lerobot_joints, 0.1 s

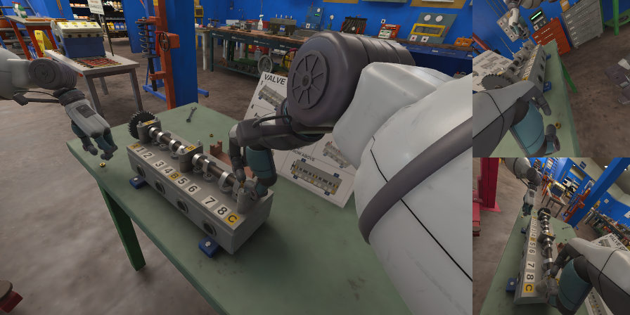R joints 138 68 -88 125 107 -62 -8, 594 -179 173, -1 0 -100, 42 91 0, 0, tips 25 43 133, 27 71 135, 9 56 79. L joints 139 91 -105 131 111 -59 -40, 502 318 36, 0 0 -100, -29 96 0, 11, tips 24 -36 133, 26 -80 136, 9 -54 93. Torso joints 288. Base. Camera 341 -347 448, 64 50 -58, 65 -76 6
{"right_j1.pos": 138.4, "right_j2.pos": 68.2, "right_j3.pos": -88.0, "right_j4.pos": 124.8, "right_j5.pos": 107.3, "right_j6.pos": -62.0, "right_j7.pos": -8.1, "right_grip.pos": 0, "right_thumb_x.pos": 24.6, "right_thumb_y.pos": 43.0, "right_thumb_z.pos": 132.8, "right_index_x.pos": 27.4, "right_index_y.pos": 71.3, "right_index_z.pos": 134.8, "right_middle_x.pos": 8.6, "right_middle_y.pos": 55.6, "right_middle_z.pos": 78.7, "left_j1.pos": 138.7, "left_j2.pos": 90.5, "left_j3.pos": -105.1, "left_j4.pos": 130.5, "left_j5.pos": 111.3, "left_j6.pos": -58.6, "left_j7.pos": -40.1, "left_grip.pos": 9, "left_thumb_x.pos": 24.1, "left_thumb_y.pos": -35.9, "left_thumb_z.pos": 132.9, "left_index_x.pos": 26.2, "left_index_y.pos": -80.3, "left_index_z.pos": 135.6, "left_middle_x.pos": 8.8, "left_middle_y.pos": -54.1, "left_middle_z.pos": 93.0, "t1.pos": 287.7, "forward.pos": 0.0, "left.pos": 0.0, "turn_left.pos": 0.0}

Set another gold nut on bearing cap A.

{"right_j1.pos": 138.1, "right_j2.pos": 68.2, "right_j3.pos": -88.1, "right_j4.pos": 124.9, "right_j5.pos": 107.0, "right_j6.pos": -61.8, "right_j7.pos": -8.1, "right_grip.pos": 0, "right_thumb_x.pos": 25.2, "right_thumb_y.pos": 47.7, "right_thumb_z.pos": 130.9, "right_index_x.pos": 28.2, "right_index_y.pos": 66.6, "right_index_z.pos": 132.2, "right_middle_x.pos": 8.6, "right_middle_y.pos": 55.2, "right_middle_z.pos": 78.9, "left_j1.pos": 137.0, "left_j2.pos": 92.5, "left_j3.pos": -105.2, "left_j4.pos": 133.0, "left_j5.pos": 104.0, "left_j6.pos": -54.2, "left_j7.pos": -29.1, "left_grip.pos": 9, "left_thumb_x.pos": 24.0, "left_thumb_y.pos": -36.4, "left_thumb_z.pos": 132.8, "left_index_x.pos": 26.2, "left_index_y.pos": -80.4, "left_index_z.pos": 135.7, "left_middle_x.pos": 9.1, "left_middle_y.pos": -54.2, "left_middle_z.pos": 92.4, "t1.pos": 287.7, "forward.pos": 0.0, "left.pos": 0.0, "turn_left.pos": 0.0}
